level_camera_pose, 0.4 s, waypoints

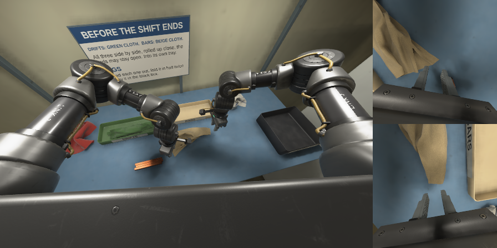R 159 600 368, 0 100 0, -24 0 97, 30. L -77 614 229, 0 100 0, -32 -1 -95, 31. Base. Head -3 57. Camera 670, 0 84 54, 100 0 0
R540650342500600500476500597030 L481654307500600500468499405031 B500500500 E500500

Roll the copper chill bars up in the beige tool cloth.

R540649342500600500476500597030 L483654308500600500464500407031
